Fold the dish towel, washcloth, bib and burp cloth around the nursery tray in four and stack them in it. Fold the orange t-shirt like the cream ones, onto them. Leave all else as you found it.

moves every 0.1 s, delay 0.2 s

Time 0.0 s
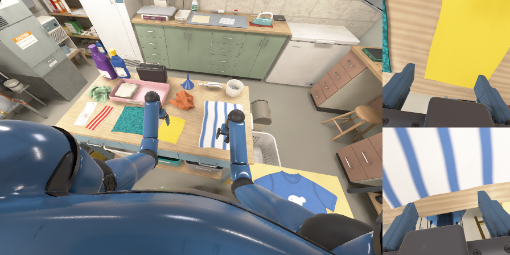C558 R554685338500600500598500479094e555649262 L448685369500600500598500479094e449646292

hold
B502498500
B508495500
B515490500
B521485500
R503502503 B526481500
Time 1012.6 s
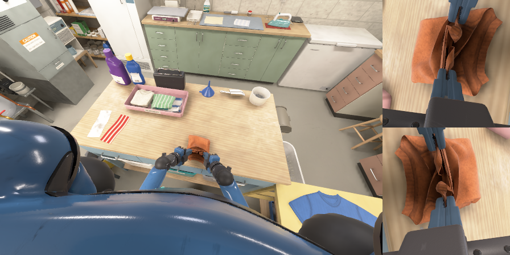C558 R521693316472563572514428568004e568649200 L499692321555563555486572432003e434646217

hold
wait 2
R500500499 L500500499
R500501498 L499501498
R500501497 L499501497
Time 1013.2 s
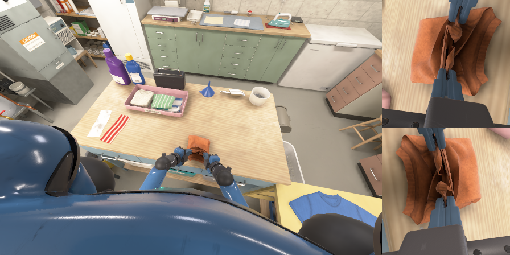C558 R521693316472563572514428568004e568649200 L498693321555563554486572432003e434646216

R500501496 L499501497
R500501497 L499501497
R500500498500500500510 L499501497500500500511
R499500498 L499500498
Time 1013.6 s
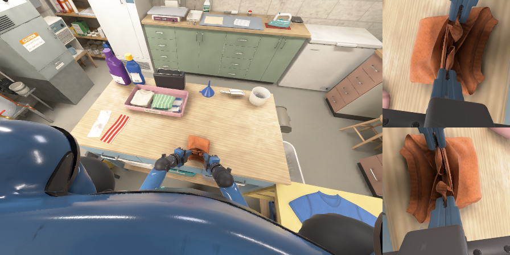C558 R521693315472563572514428568004e569648199 L498693320555563554486571432003e433645215

R499499498500500500522 L500498499500500500523
R500497498 L500497498
R500496497500500500524 L499497497500500500511
R499496496 L499496496
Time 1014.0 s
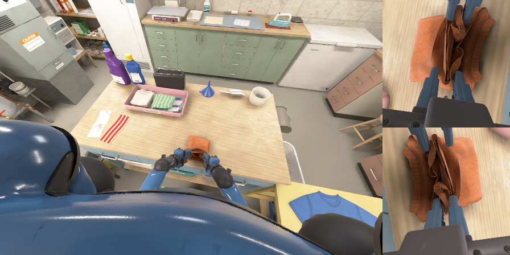C558 R521693314472563572514428568026e569648198 L498693319555563554486571431026e433645215

R499497496 L499496496
R499498498 L500497497
R500499499 L500499499
hold
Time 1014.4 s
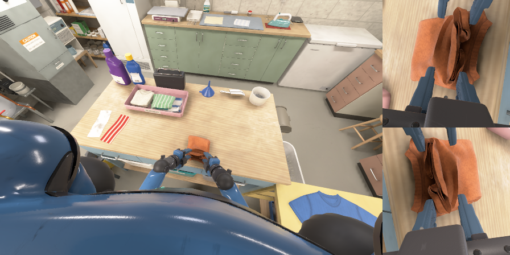C558 R521691312472563572514428568036e570648198 L498691317555563554486571432035e432644213

hold
hold
R499498495 L499498495
R498496491 L497496491
R498494490 L497494490
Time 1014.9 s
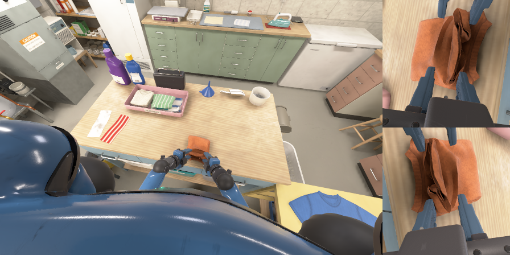C558 R521691311472563572514428568036e571647197 L497691316555563554486571431035e431644212

R499493491500500501495 L498493491500500500496
R500491494498500501500 L499492495498500500500
R499489499496500501488 L500489499496500500489
R500487503495500501500 L500487502495500501500
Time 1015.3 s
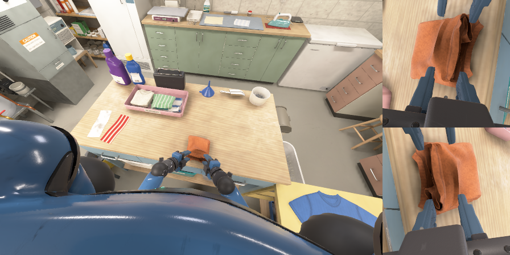C558 R520687308471564571515430570036e574646195 L496687313555564553486570430035e430642210

R501486504494500501482 L500486504494500502483
R501490505493500501500 L501489506494500501500
R501494506493500501496 L502494506494500501496
R501497507494500501500 L502498507493500502500
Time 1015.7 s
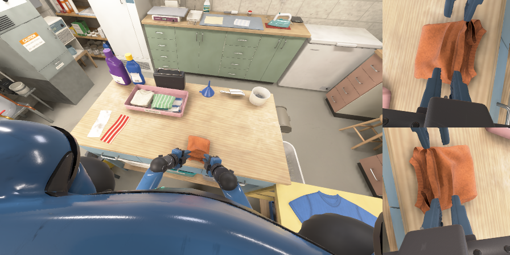C558 R521683309471570565516436575018e570648197 L496682314554569548485564425018e433644213

R501500509494500502495 L502500509493500502496
R502502510493500502500 L502502510493500501500
R502502511493500501500 L502502511494500501500
R502502512494500501500 L502502512494500501500
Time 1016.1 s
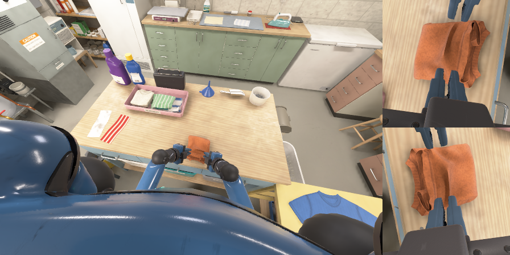C558 R521682313469575558517444581009e564651204 L497682318552575541483556419010e437648221

R502502512495500501500 L503502512494500501496
R502502512495500501500 L503502511495500502500
R502502511495500501491 L502502511495500502495
R502502510496500501500 L502502510496501501500
